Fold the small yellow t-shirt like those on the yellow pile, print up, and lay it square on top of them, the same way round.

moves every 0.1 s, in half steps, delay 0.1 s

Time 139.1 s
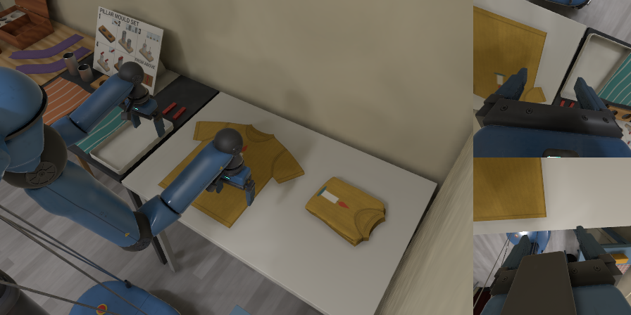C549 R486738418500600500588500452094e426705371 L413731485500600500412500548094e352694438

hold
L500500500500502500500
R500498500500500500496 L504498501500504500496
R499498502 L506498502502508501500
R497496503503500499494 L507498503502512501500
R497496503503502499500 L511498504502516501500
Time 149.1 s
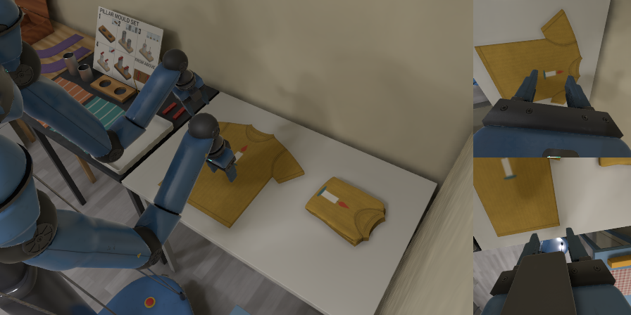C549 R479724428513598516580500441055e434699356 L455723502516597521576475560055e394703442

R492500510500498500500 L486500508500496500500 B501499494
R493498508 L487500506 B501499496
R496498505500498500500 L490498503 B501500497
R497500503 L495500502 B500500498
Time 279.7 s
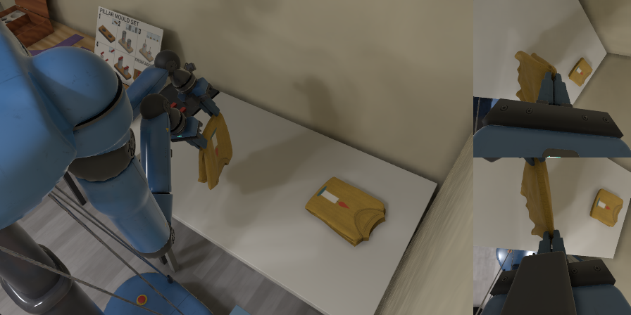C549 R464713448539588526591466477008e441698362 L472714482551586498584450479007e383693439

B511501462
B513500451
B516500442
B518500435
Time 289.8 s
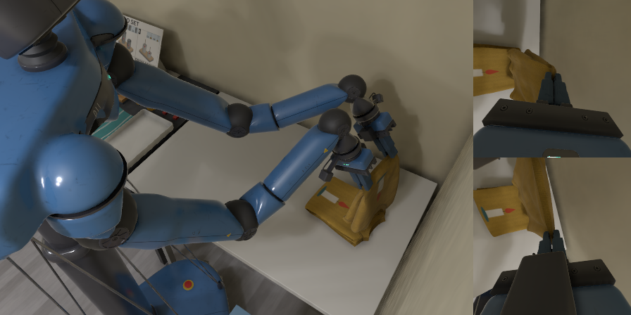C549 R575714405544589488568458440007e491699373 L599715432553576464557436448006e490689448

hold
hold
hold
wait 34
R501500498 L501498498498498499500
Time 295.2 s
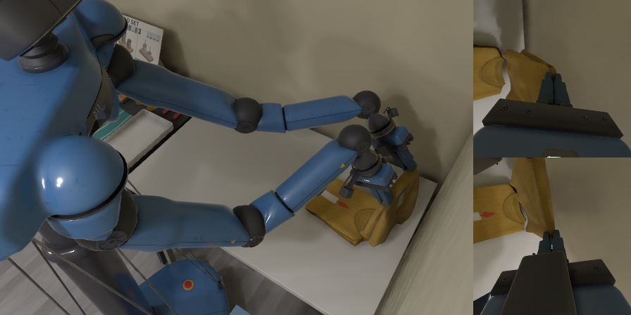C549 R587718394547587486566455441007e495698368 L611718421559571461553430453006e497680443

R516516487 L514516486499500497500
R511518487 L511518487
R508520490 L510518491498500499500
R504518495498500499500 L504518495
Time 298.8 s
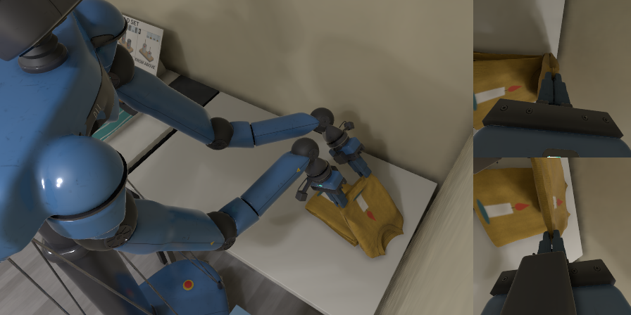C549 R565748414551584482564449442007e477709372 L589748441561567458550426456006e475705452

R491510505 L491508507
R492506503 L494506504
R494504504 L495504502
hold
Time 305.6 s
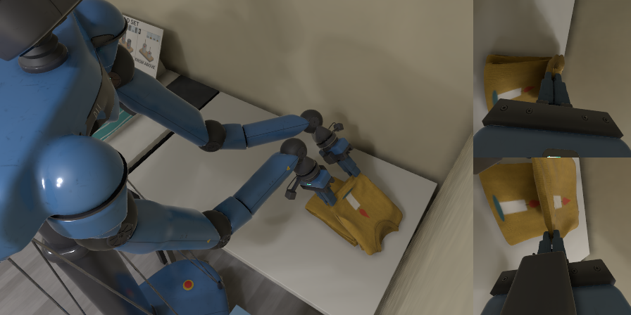C549 R559754420552583481563448443007e473710373 L583754446563565457549424457006e469709454

R487512512 L485512511
R485512511498500499500 L485512511498500499500
R485512511 L487514512
R487512512501500498500 L486514514499500497500
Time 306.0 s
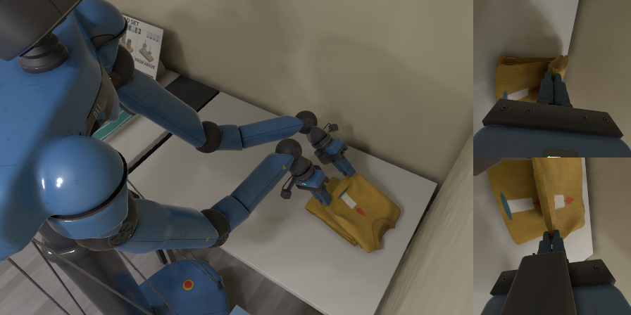C549 R556757422552583481563447443007e472710374 L580757449563564457548424457006e466711455

R487514512 L487514512
R487514512501498498500 L487514510499500497500
R487514510 L487514510
R487514510499500497500 L487514512498500499500
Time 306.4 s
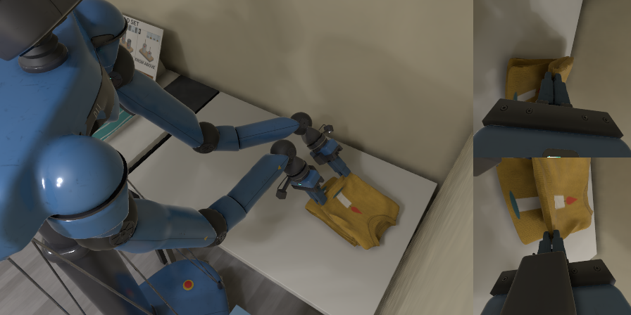C549 R553760425553583482563447443007e470711375 L577760451564563456547422458006e463713455

R487516512 L487516512496500499500
R487516512 L487516510
R487516510501498498500 L487516510499500497500
R488516508499498497500 L489516511
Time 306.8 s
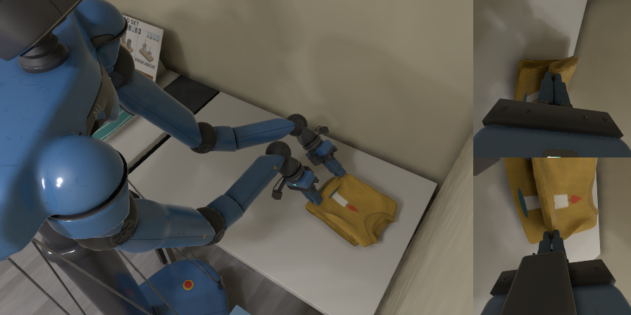C549 R551764427554582481562446444007e469711376 L575764454565561455546421459006e462714456

R491514507 L491514507
R493510508 L493510506498500499500
R494508504 L494508504
R497504503 L497506503
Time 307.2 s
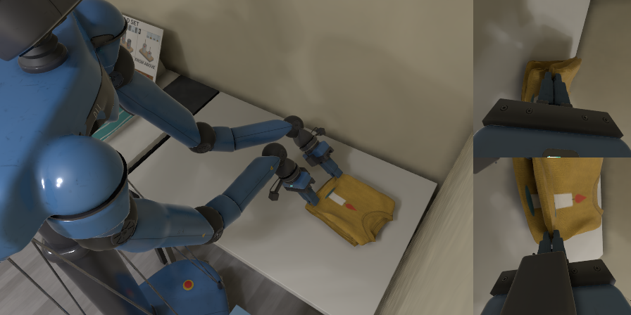C549 R549767429555581481562445444007e468711377 L573767456566560454545420460006e460714457

hold
R500500500498500499500
hold
hold
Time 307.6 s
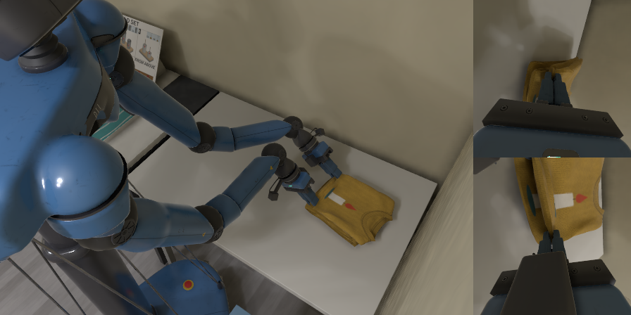C549 R549767429555581480562444445007e468711377 L572768456566560454545420460006e460714457

R497500501 L497500501
R497500503 L497502503
R494502504499500497500 L494502504
R493502506 L493502506
R491502505 L491502507
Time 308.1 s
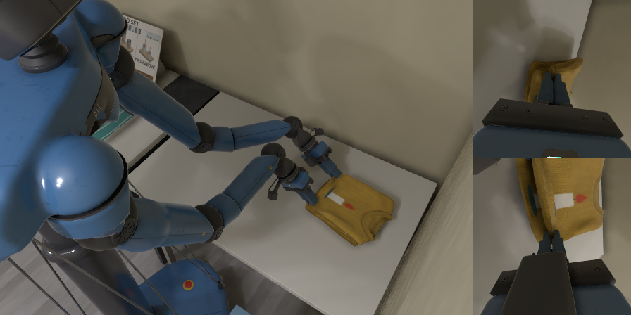C549 R548768430556580480561443445007e468710378 L572768456566560454545420460006e460714457

R491502505 L491502505
R493504506 L494504504
R493504506 L496504505
L496502505
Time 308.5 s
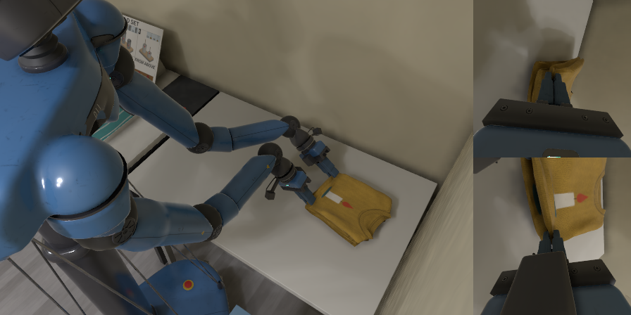C549 R546768431556580480561443445007e467710378 L570769458566560454545420460006e459715458

R497502501
hold
hold
hold
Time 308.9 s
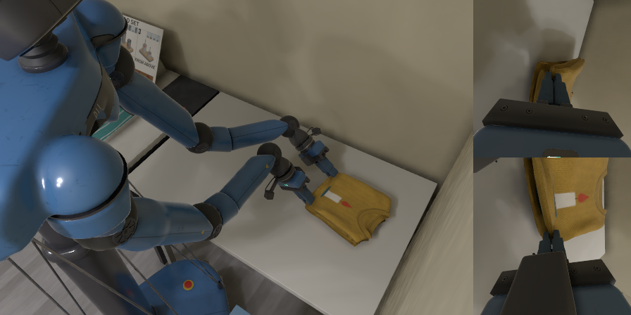C549 R546769432556580480561443445007e467710379 L570769458566560454545420460006e458715458

R500496500500500500509 L498498499501500498510
R500494500500500500518 L498494499501500498519
R498494499 L500492500
R498494499500500500525 L500492500500500500526
R497494501 L501492498
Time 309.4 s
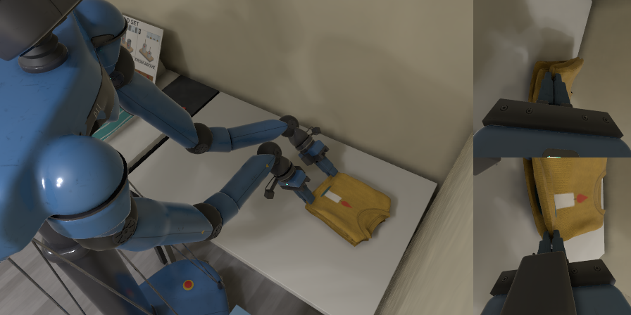C549 R546768432556580480561443445007e467710379 L570768458566560455545420460006e458715458

R497494501 L501492498
R497494501 L498494499
R497494503 L497496503
R491494505 L493496506
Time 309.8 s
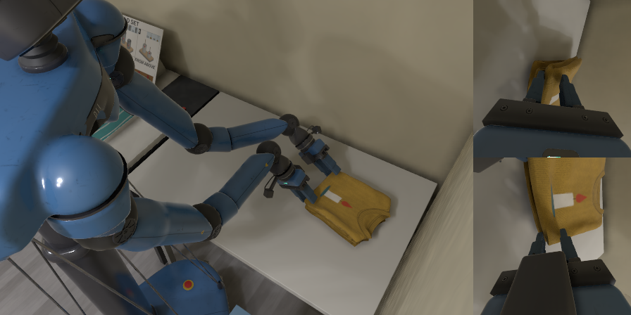C549 R545767432556580480561443445032e467710379 L570767458566560455545420460032e457715457

R488494508 L491494507
R486494509 L486494508
R484492509 L486492509
R484492509 L486492509
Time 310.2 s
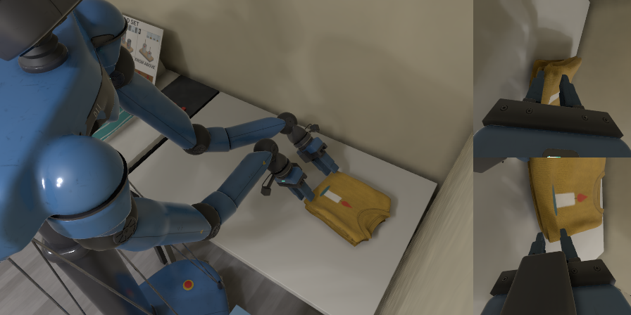C549 R543766433556580480561443445032e466710379 L568766459566560455545420460032e456716457

R484492509 L486492509
R483490511 L485492511
R483488511 L485488511
R487482510 L487482510
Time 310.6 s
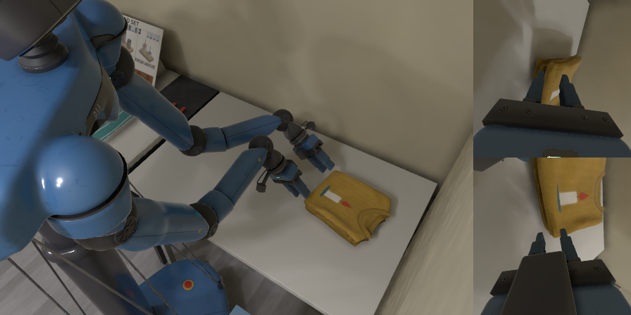C549 R539764436556580480561443445032e464711380 L564764462566560455545420460032e453718458

R489474506 L489476506
R492466503 L491468505
R495462502 L495462502
R497460501 L497460501
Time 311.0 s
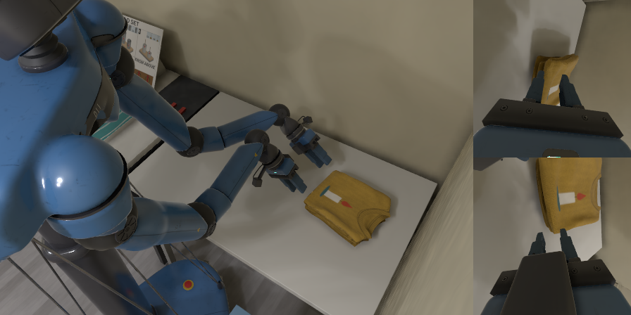C549 R537759437557580480561443445032e463711380 L562760463566560455545420460032e450719457

R498464499 L500464500
R500478500 L500478500
hold
hold
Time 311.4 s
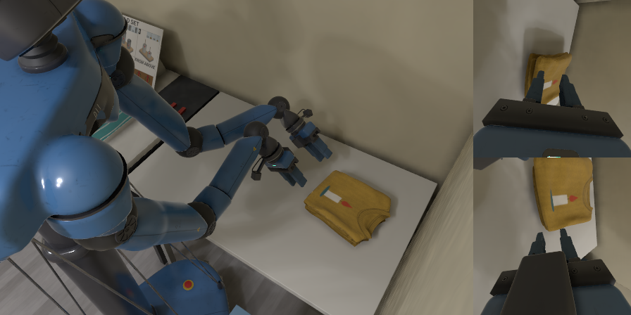C549 R536751437556580480561443445032e463711380 L562752464566560455545420460032e450719457

R501500498
R501498498500500500506 L500498500500500500506
R499496497 L502496501501500503500
R499494497500500500512 L504492501503500503512
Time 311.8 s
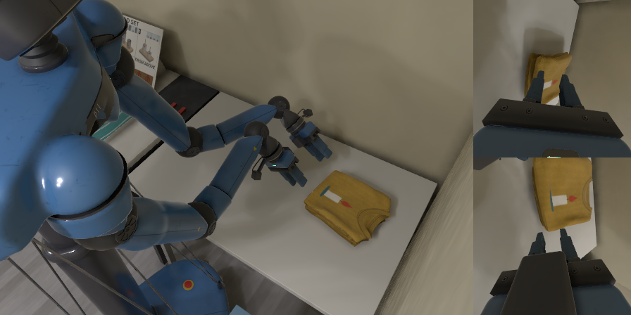C549 R537751437556580480561443445032e463711380 L562752464566560455545420460032e450719457

R500490494502500501500 L504486501503500503500
R499486491503500503517 L506482502505498504507
R498482489505500504500 L509476504508498507500
R499478487507500505506 L510472502509500510506
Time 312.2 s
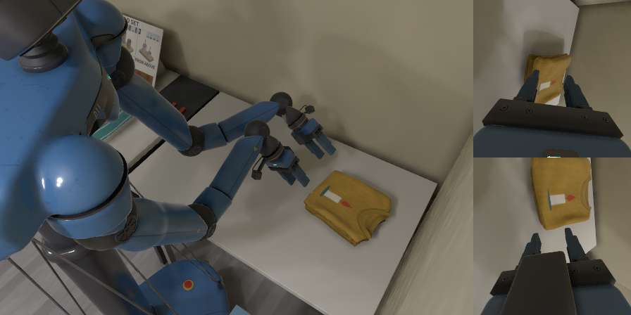C549 R537749436555581481562445444050e463711379 L563748465564564457548423458050e452718458

R500476485507500505500 L511470504509500510500
R501476486507498505507 L511470504510498508507
R501476487505498504500 L511468504510498508500
R499476487505500504506 L509468504509500510506
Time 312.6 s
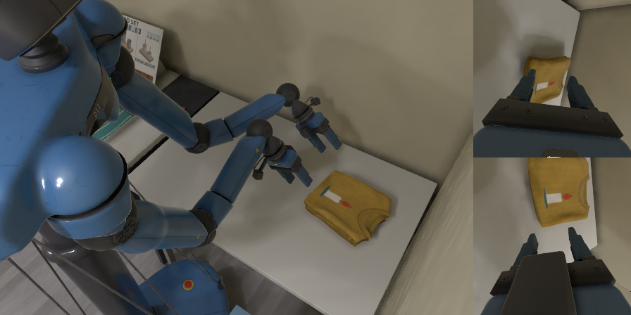C549 R537744433553584486564450442063e463713376 L565743465560570462553429453063e457716458

R499476487507500505500 L511468504509500510500
R501476486507500505506 L510470506511500511506
R501476486505500504500 L511470504511500511500
R499476487505500504506 L511470504509500510506
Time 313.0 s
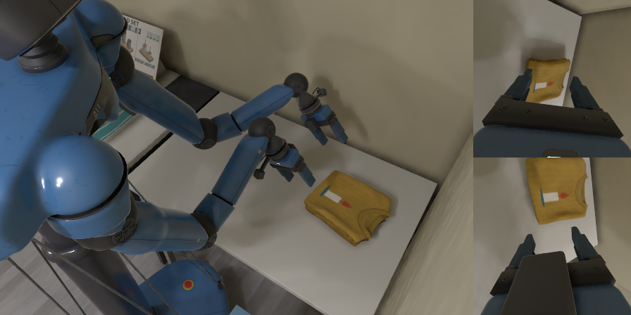C549 R537738430549586490566455440075e464714374 L568735467554578469559438448075e463712459

R499476487507500505500 L510470506510498508500
R499476487507498505506 L510470506510498508506
R500480489505498504500 L507474503508500507500
R499484491503500503507 L506478502506500507506
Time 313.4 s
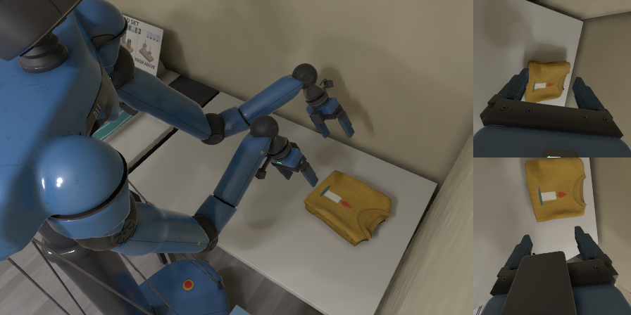C549 R536733427546588495568461438087e465714372 L570729468549583475563446444087e470708460

R500488494 L506484502505500504500
R500492496502500501500 L504490501503500503500
hold
hold
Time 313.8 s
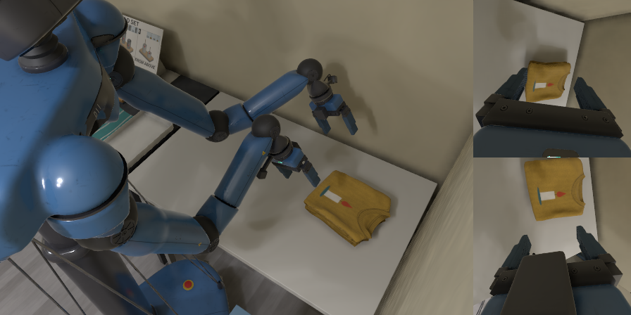C549 R536731426545589496569462438094e465714372 L571726468546586477565450442093e473705460

hold
R503498497500500500494 L503498497500500500494
R507496492500500500487 L509498493500500500488
R512494485499500502500 L518496488
R519492479499500502481 L524496483500500500481
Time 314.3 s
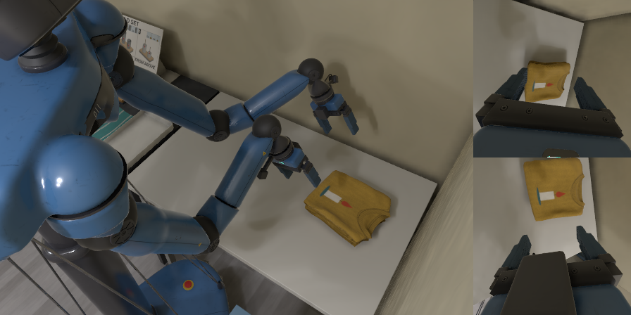C549 R537730425545589497569463438094e466714372 L572725468546586477565450443093e474704460

R525490473499502502500 L532494478
R529488469499502502493 L535492475501500498494
R530488467499500502500 L539492472
R530488467499500502494 L539492472500500500493
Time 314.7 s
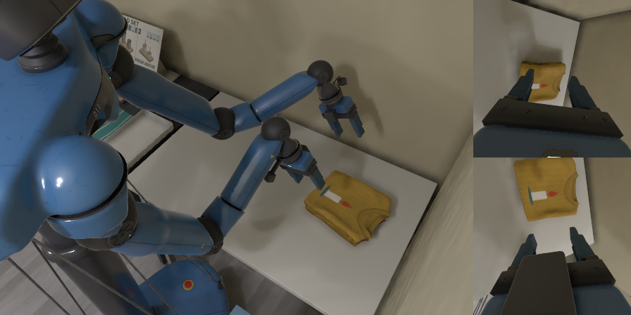C549 R542729420544590496569463437069e469714370 L578725464546586477565450442069e479701458

R530486467499502502500 L539492472
R530486467499502502494 L541492473501498498494
R530488467499500502500 L541492473
R530486467499500502493 L539492472501500498494
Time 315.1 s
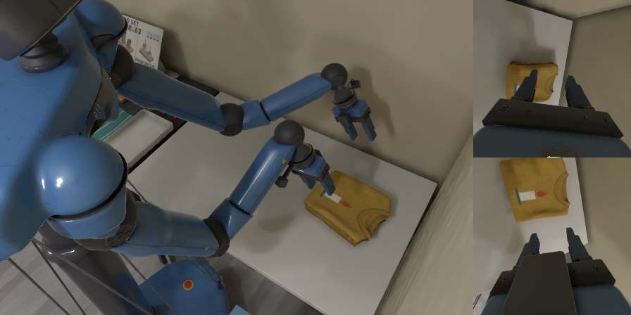C549 R549726412542591495569464437056e473713369 L588723457547586478565450443055e485695456

R530486467499502502500 L538492474
R530488467499502502494 L539492472500500500493
R529488469499500504500 L539492472
R529488470499500504493 L537494476501500498494
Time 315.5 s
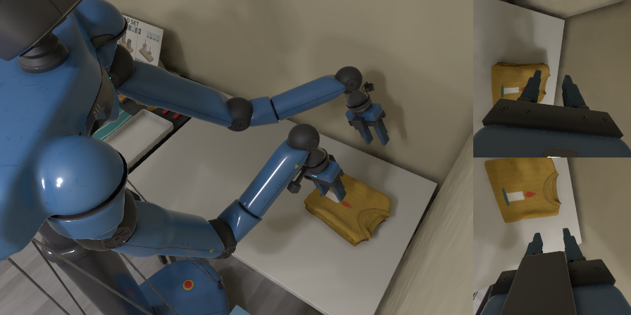C549 R555723405541591494569465437043e478711367 L596722452547585478565450442043e492687453

R525488473 L532494478
R520492478498502499494 L524494482500500500493
R513492484 L518494488
R508494490500500500500 L512496492
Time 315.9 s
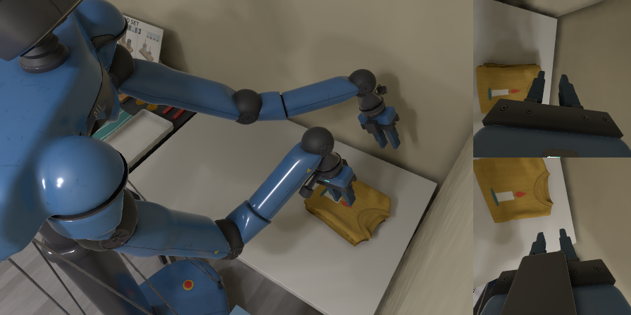C549 R561721399539592494570466437030e482709366 L604721446547585478564450442030e497678451

R504496495
hold
hold
hold
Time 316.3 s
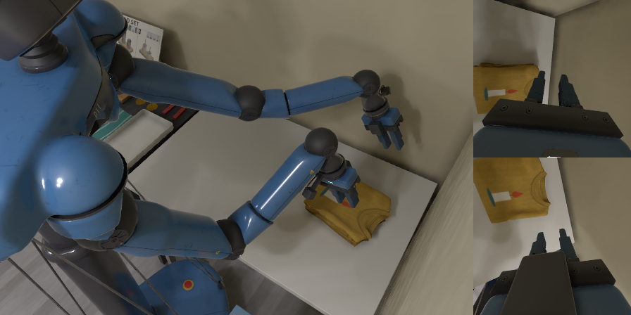C549 R563720397539592493570466437030e483709365 L606720445547585478564450442029e499676450

R499502502 L500502500
R500512500e500512500 L500510500e501512498
R498522499e502524501 L500522500e501526498
R498532499e502536501 L500534500e498538499
R502542501e500540500 L500542500e498542499
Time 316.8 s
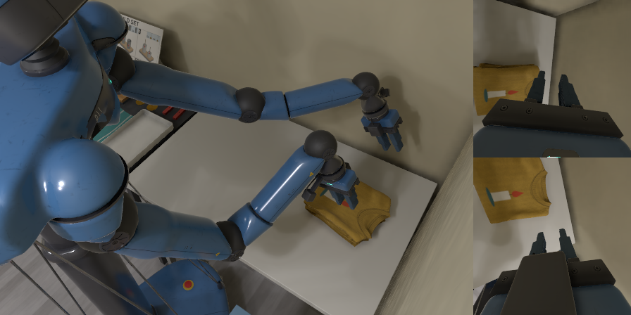C549 R563723397539592493570466437030e483711365 L606723445547585478564450442029e499678450

R500552500e496544499 L500550500e498544499
R500552500e496544499 L500552500e498544499
R500544500e500542500 L498544499e498544499
R498538499e500540500 L498538499e498542499
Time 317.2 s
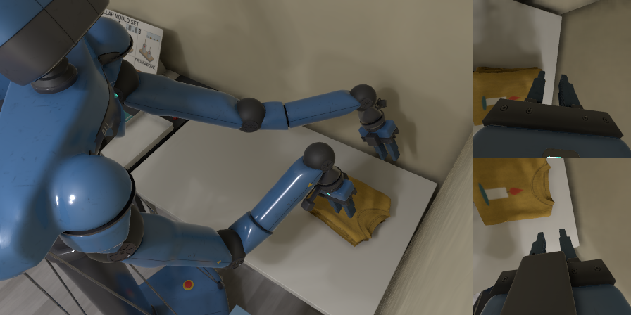C549 R563734397539592493570466437030e482721365 L606734445547585478564450442029e499688450

R498538499e500540500 L500538500e501540498
R498542499e500540500 L500540500e501540498
R500538500e502540501 L500538500e500540500
R500536500e502538501 L500538500e500542500
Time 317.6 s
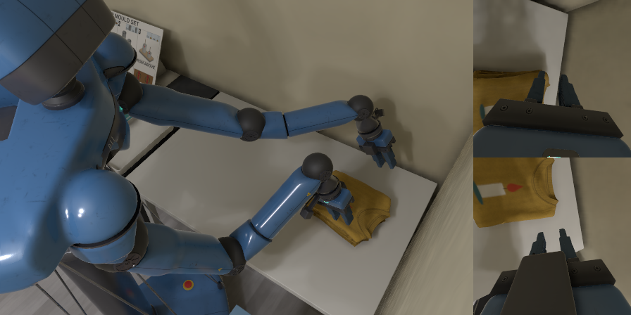C549 R563742397539592493570466437030e482730365 L606742445547585478564450442029e499697450

R500538500e502540501 L500538500e500542500
R500542500e500542500 L500540500e500544500
R500542500e500542500 L500542500e500544500
R498544499e500542500 L498544499e498544499
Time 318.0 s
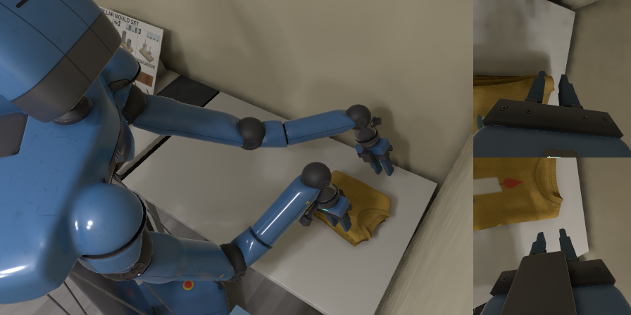C549 R563752397539592493570466437030e482740365 L606752445547585478564450442029e499706450

R498542499e500540500 L498540499e498542499
R500538500e500538500 L500538500e501540498
R500532500e504538501 L500534500e501540498
R500526500e505536504 L500526500e501540498
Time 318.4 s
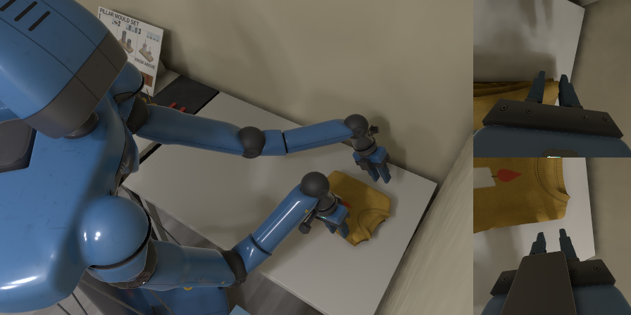C549 R563761397539592493570466437030e482749365 L606761445547585478564450442029e499715450

R500516500e503522503 L500514500e500526500
hold
hold
hold
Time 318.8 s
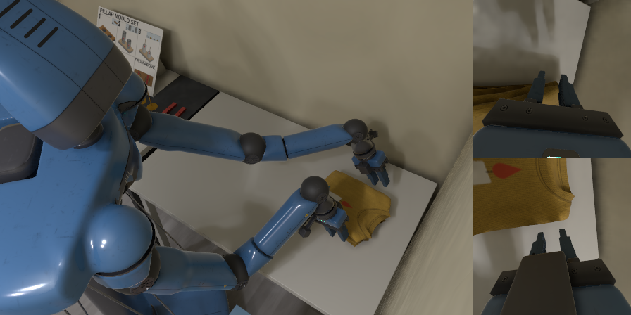C549 R563765397539592493570466437030e483754365 L606765445547585478564450442029e499721450

hold
hold
R500502500499500502500 L502504501502500501500
R501504498497500503500 L503506499
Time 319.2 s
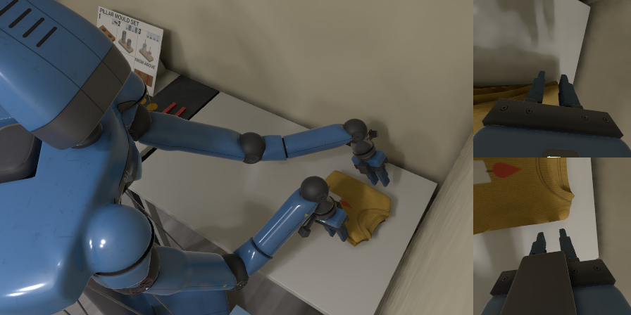C549 R563765397539592493570466437030e483754365 L606765445547585478564450442029e499721450

R503508497497500503500 L504508495
R506512496497502503500 L504512495
R507514494494504504500 L507514494
R507514492494502504500 L507514494
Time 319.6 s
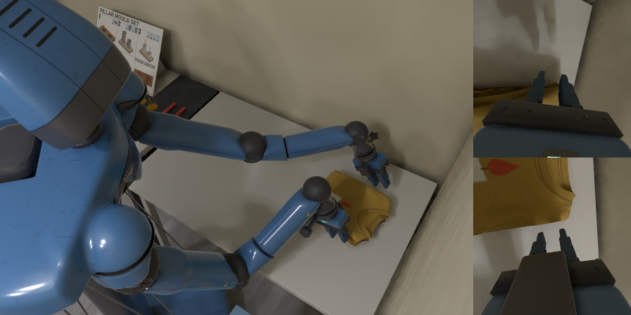C549 R564767397537593491570466437030e484753366 L607767444547586479565450442029e500719450

R507514494496502505500 L505514493
R507512494496502505500 L505514493
R506512496494502504500 L505512493
R506510496495502502500 L503510493
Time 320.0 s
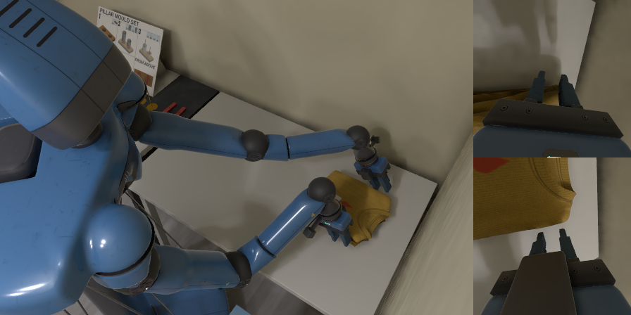C549 R566770395533593486570466437030e486752366 L608771443547586479565450442029e501716449

R507510498497502503500 L501510492
R507508498496502505500 L501508492
R506506500497502503500 L499508491
R506506502497502501500 L497504490
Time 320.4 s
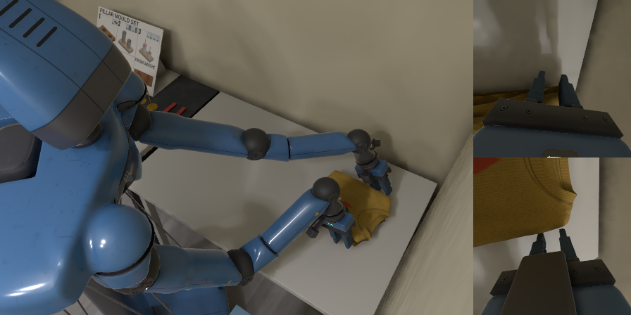C549 R567773395530594483570466438030e487750367 L609773441547586479565450442029e502715448

R506504502 L497502492
R505500504 L494502493
R504498506 L493502495
R502500505 L493500495
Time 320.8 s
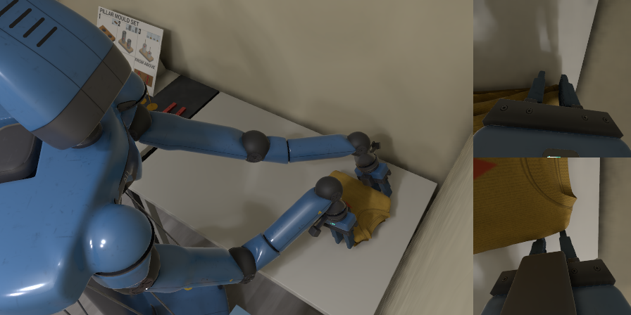C549 R569773395529594481570466437030e488749368 L608774439547586479565450442029e501717447

R503500503 L494498493
R503500503 L494500493
R503500503 L496498494
R501500503 L496500494
